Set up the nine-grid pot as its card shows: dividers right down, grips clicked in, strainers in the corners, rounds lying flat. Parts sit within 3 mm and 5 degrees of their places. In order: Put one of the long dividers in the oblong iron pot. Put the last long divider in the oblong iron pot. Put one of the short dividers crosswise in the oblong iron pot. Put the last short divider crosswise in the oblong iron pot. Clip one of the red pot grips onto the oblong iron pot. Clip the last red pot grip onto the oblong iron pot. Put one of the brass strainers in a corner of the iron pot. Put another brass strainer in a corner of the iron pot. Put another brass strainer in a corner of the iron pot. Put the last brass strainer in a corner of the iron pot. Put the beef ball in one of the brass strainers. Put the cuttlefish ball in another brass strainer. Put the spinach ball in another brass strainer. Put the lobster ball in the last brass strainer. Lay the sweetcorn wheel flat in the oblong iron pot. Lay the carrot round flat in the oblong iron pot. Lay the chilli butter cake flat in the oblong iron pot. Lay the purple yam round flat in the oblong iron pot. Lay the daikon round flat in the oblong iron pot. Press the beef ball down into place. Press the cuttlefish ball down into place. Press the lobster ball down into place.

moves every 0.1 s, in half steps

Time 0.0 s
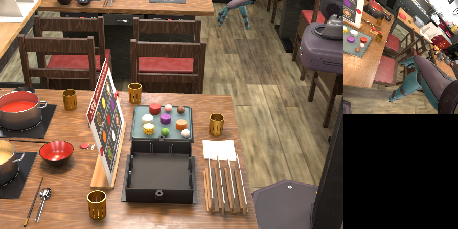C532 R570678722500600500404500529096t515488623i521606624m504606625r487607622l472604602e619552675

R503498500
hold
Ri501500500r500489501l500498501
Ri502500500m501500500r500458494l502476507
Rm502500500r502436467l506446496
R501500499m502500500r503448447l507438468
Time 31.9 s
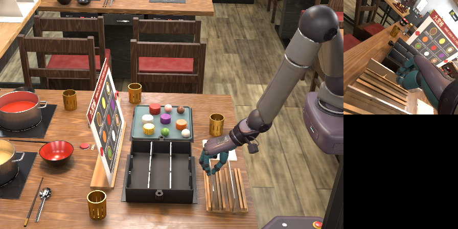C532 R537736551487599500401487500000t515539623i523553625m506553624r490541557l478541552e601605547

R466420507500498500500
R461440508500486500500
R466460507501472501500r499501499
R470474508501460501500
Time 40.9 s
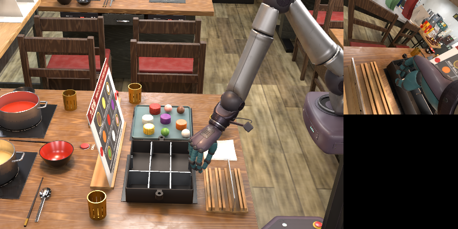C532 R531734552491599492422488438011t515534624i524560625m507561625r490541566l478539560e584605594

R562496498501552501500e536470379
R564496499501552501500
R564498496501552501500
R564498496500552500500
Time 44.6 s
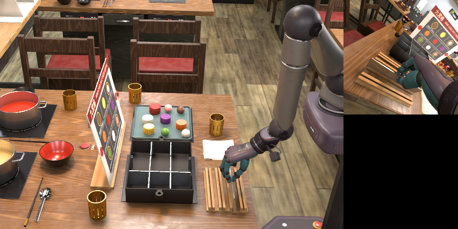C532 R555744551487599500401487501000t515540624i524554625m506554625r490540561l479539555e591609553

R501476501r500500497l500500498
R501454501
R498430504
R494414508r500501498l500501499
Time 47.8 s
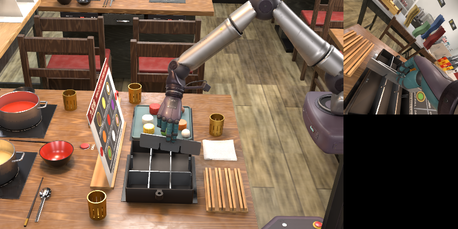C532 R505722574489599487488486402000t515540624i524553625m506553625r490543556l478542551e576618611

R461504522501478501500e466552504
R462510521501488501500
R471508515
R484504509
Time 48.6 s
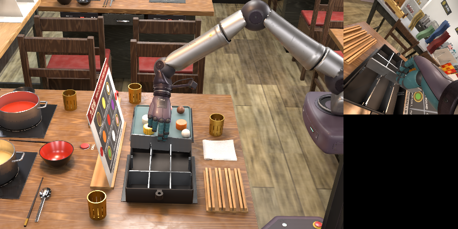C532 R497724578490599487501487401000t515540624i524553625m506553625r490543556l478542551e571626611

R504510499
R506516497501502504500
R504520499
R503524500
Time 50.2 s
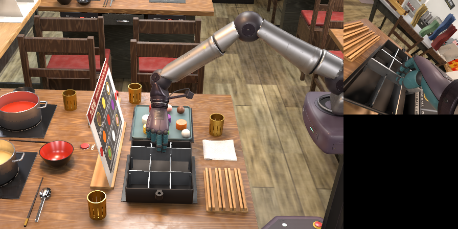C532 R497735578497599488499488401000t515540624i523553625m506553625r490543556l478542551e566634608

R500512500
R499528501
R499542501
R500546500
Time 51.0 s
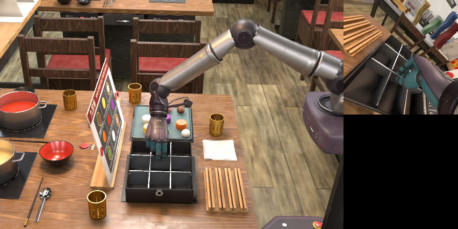C532 R497744578498599488499488401000t515540624i523553625m506553625r490543556l478542551e563641608

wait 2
R501504501t500507498i499497499m500496498
Rt499500500i500499500m500499500
Rt500498500i500502500m500502500
Rt500496500i500504500m500504500
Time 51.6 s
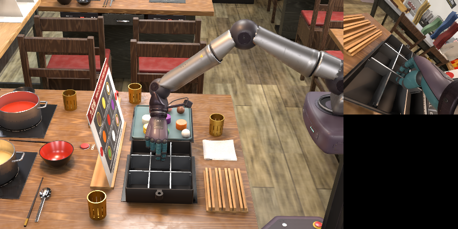C532 R496745578497599488499488401001t514538624i523554625m506554625r490543556l478542551e563641608

Rt500496500i500505500m500505500
R503498500i500504500
Ri500503500m500503500r500498504l501499504
Rl500499503
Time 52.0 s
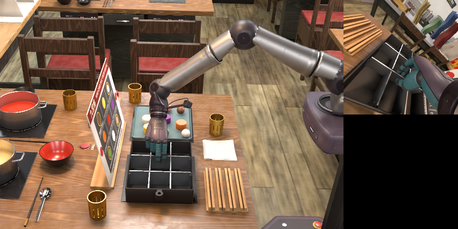C532 R496745578497599488499488401009t514534624i523559625m506559625r490543556l478541551e563641608

Rt501499500r500498507l501498506
Rl500499503
R503486500r500500504l500500503
R503466500l500500502
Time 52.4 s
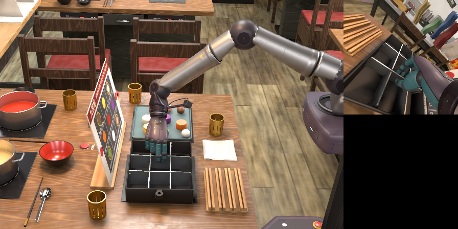C532 R496745578497599488499488401011t515534624i523560625m506560625r490541563l478540556e563641608

R505440509m501501500r500500502
R509416525e523448511
R515414543501506499500t500488500i500512500m500512500l501500501
R519428561504518496500t500484500i500516500m500516500r500499501l501500501
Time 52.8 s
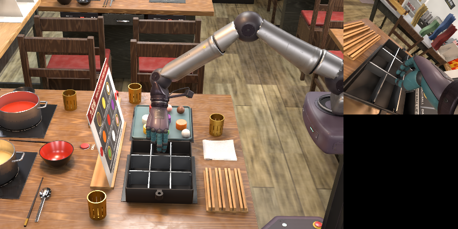C532 R497734581497599488498488401015t515532624i523562625m507562625r490541565l478540558e566633609

R524452575509530495500
R529472592510540493500
R531486598512544495500
R531496598512546495500e535460525
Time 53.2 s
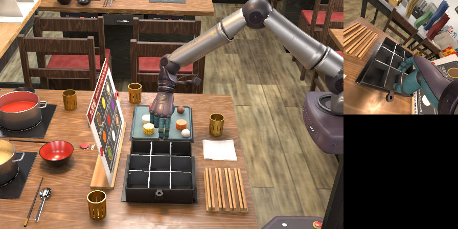C532 R501728594499600494479494402042t515518624i523575625m506576625r490540566l479540559e572624612

R529506589512542495500e528472526
R527518584510534496500
R523530568506522497500
R517538549
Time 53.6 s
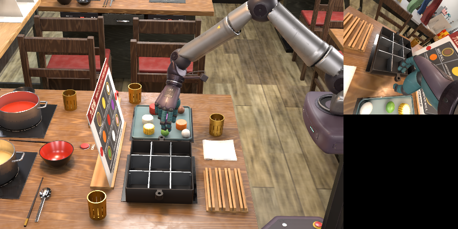C532 R505730608500600499460499409043t515518624i523576625m506576625r490540566l479540559e576620616

R510536529
R506524516
hold
hold
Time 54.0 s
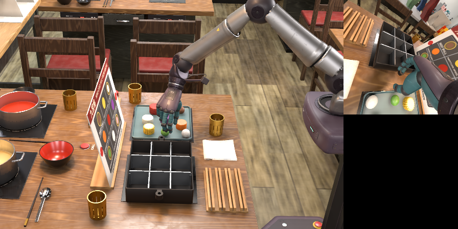C532 R506735612500600500458500409043t515518624i523576625m506576625r490540566l479540559e575623619

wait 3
R501500499
R500500497
hold
hold
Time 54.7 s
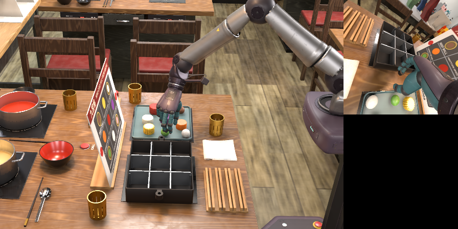C532 R506735612500600500458500409043t515518624i523576625m506576625r490540566l479540559e575623618

hold
R503498500 B500499500
B503494500
R503498500 B509486500
B516475499
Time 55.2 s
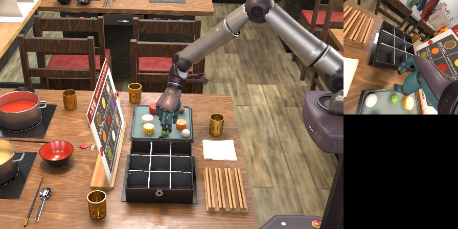C532 R505735614500600500458500409043t515518624i523576625m506576625r490540566l479540559e574623621

B522465499
B527457498
B531451498
B534447498
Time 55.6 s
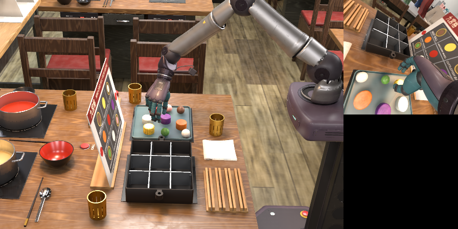C532 R495735630500600500457500409043t515518624i523576625m506576625r490540566l479540559e563623639

B535445499
B535445498
B533447498
B531452498
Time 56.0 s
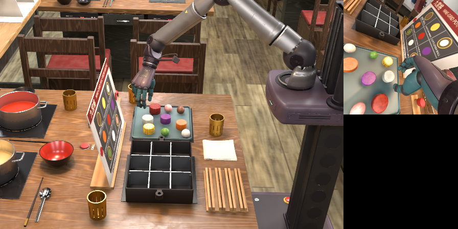C532 R479735657500600500457500410043t515518624i523576625m506576625r490540566l479540559e548623663

B527458499
B522466499
B516475499
B509485499
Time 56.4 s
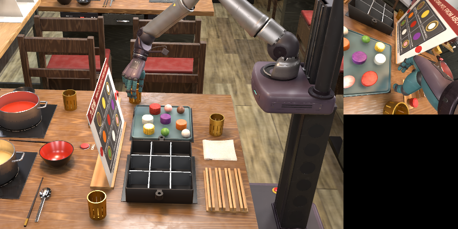C532 R469735673500600499457500410043t515518624i523576625m506576625r490540566l479540559e539623679

hold
hold
hold
hold
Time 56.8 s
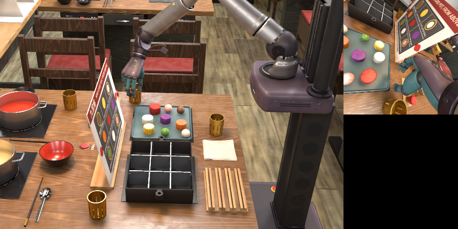C532 R469735674500600500457500410043t515518624i523576625m506576625r490540566l479540559e538623680

hold
hold
hold
R487492501
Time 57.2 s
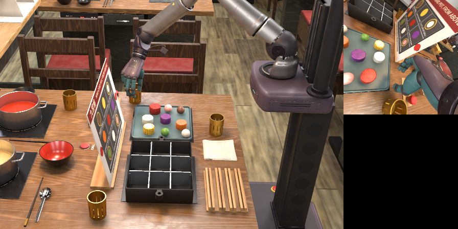C532 R469735674500600500457500410043t515518624i523576625m506576625r490540566l479540559e538623680

R467486502
R436486506
R410492508
R396502510
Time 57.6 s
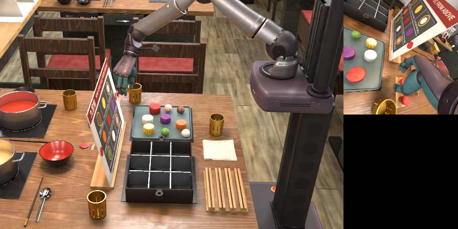C532 R458733675501600500457500410043t515518624i523576625m506576625r490540566l479540559e534628678

R398512508
R420522507501500501500
R450528504e474572504
R476522503
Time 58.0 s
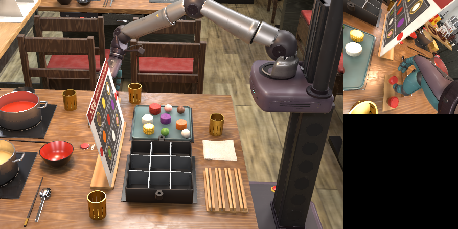C532 R445737676501600500457500410043t515518624i523576625m506576625r490540566l479540559e527642677

hold
hold
R501500499
hold
hold
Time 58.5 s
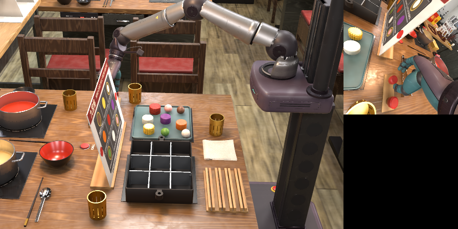C532 R445738676500600500457500410043t515518624i523576625m506576625r490540566l479540559e527644678

R503512503
R503526506499498501500
R503542506
R503546503
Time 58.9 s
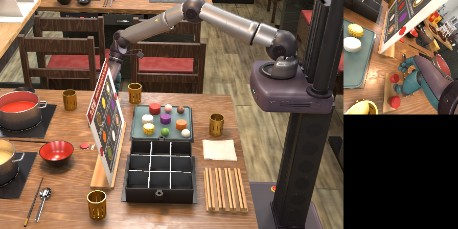C532 R445743677500600500457500410043t515518624i523576625m506576625r490540566l479540559e526647678

R503542500
R503534500
R503520500
R503510500
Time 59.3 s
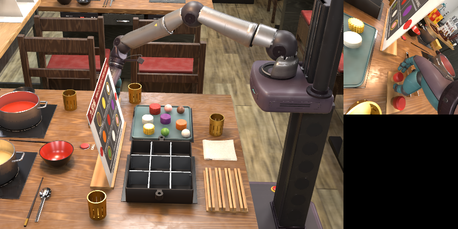C532 R445748677500600499457499409043t515518624i523576625m506576625r490540566l479540559e525651679

hold
Rt500506500i500496500m500495500
hold
Ri500496500m500495500
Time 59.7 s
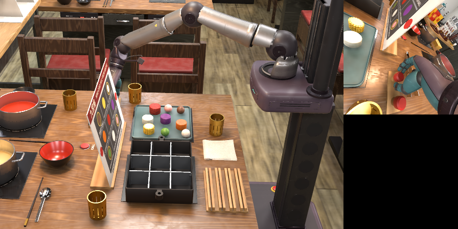C532 R445748677500600499457499409034t515522624i523572625m506572625r490540566l479540559e525652679

Rt500504500i500496500m500495500
Rt500504500i500496500m500495500
Rt500504500i500496500m500495500
Rt500504500i500496500m500495500
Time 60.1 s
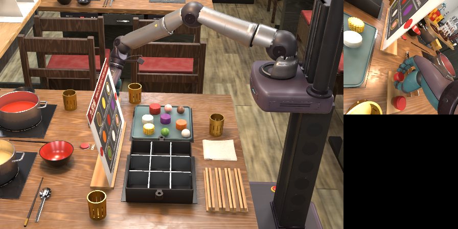C532 R445748677500600499457499409026t515526624i523568625m506567625r490540566l479540559e525652679

Rt500501500i500496500m500495500
Rt500499500i500498500m500500499
Rt500506499m500498499
Rt501513497i500497499m500496498r500500497l500500498
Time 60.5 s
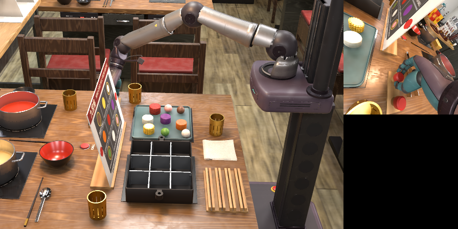C532 R445748677500600499458499409025t515526625i523566626m506566625r490540566l479540559e525652679

Rt501517495i500495498m500494498
R503496500t501515496i499494498m499493498l501500497
R503478500i499492498m499492497r500500497
R503458500l501501498
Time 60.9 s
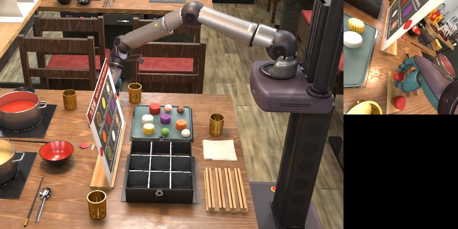C532 R445747677500600499457499409022t516528624i524566625m506565625r490540562l479540556e525651679

R507434496r500500497l500500498
R515420492r500501497l500500498e517434495
R532420485t500509498i499495499m500494499l500500498
R552428477r500501497l500501498
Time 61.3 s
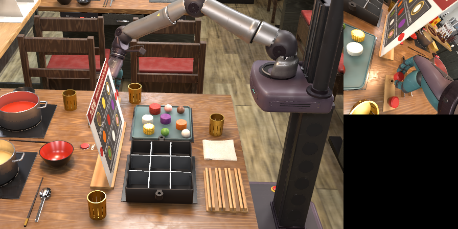C532 R448735676499600500457499410022t516528624i524566625m506565625r490541559l479540553e528641678

R581450462l500501498
R602470446m500495498r500501498l500501498
R608486425t500512497m500494497e551402479
R600494405t500513496i499494498r500501499l500501499e547416474
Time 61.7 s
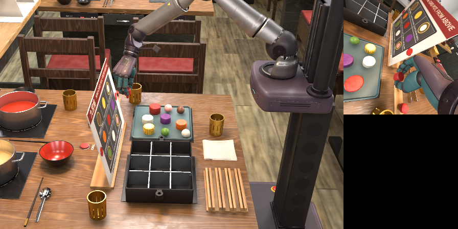C532 R461730669499600499457499410023t516528624i524566625m506565625r490541557l478541551e535624675

R587498387t500515496i499493498m500493497r500501499e537432467
R576498375r500502499e531442459
R568498369e525452456
R566498366t501514496e522458456
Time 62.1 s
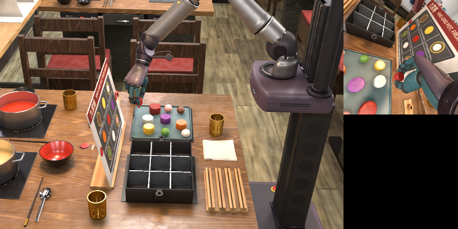C532 R473730650499600499457499410022t515528624i524566625m506565625r490543556l478542551e541613670

R567498368e521464457
R567498368e519468459
R568500369t500512497i499494499m500494498e518472460
R568500372t500510498i499495499m500495499e515478463
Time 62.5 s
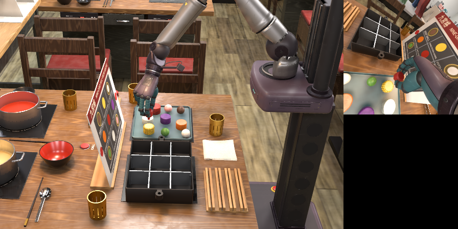C532 R485730626500600500457499410022t515528624i524566625m506565625r490543556l478542551e545608663

R569502376e510484467
R564504386m500495498e506490473
R553508409e500498482
R539510433e493504490
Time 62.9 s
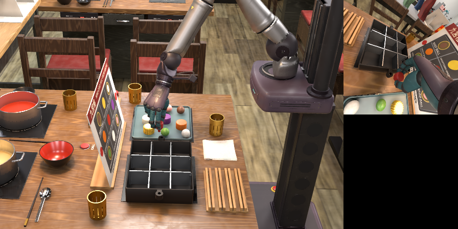C532 R495731608500600500457500410023t515528624i523566625m506565625r490543556l478542551e546605658

R523508463e495506497
R514504482e494504500
Re499502501
hold
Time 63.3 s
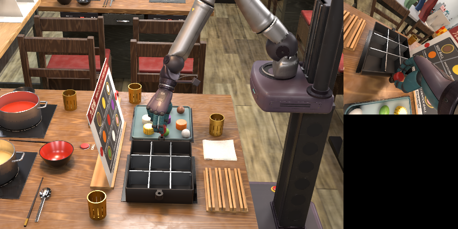C532 R497732605500600500457500410023t515528624i523566625m506565625r490543556l478542551e545606658

hold
R500504503499500501500
R497510503497500503500
R498516504
R500516503
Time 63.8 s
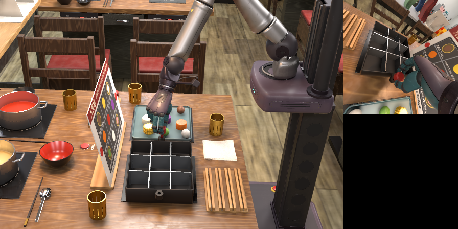C532 R497734605499600499457498410023t515528624i523566625m506565625r490543556l478542551e544608660

R501512501
hold
hold
hold
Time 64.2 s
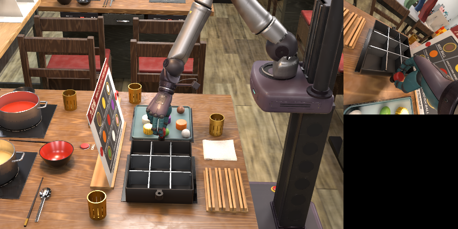C532 R497735605499600498457498410023t515528624i523566625m506565625r490543556l478542551e543609661

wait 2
R501504501t500516495i499492497m500492497r500500501
R501510501t501521493i499489497m500490496
R501514501t501522493r499500500
R501514501i498489497m500489496
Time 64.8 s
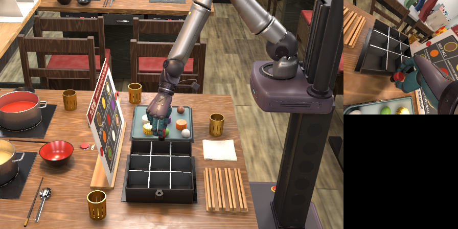C532 R497737605499600498457498410021t515528624i524565625m506565625r490543556l478542551e542611662

R501516501
R503516500
R503518500
R501524501t502525491i498488496m500488495
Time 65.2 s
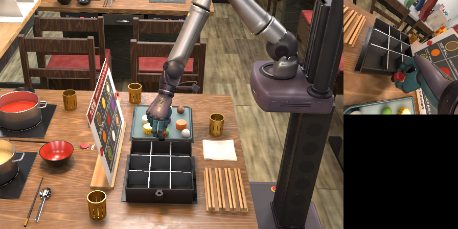C532 R497738605498600498457498410021t515528624i523565625m506564625r489543556l478542551e541612663

Rt502528490i498486496m500487495
R501518501t503531488m499486494
R503504503e500502503
R503490503i498486496e507490493
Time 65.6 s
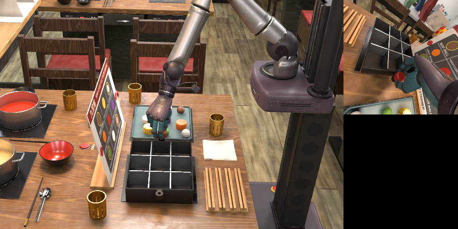C532 R497739605498600498458497410021t515528624i523564625m506564624r489543556l478542551e540613664

R501488501e509488492
Re506490495
R501490501
hold
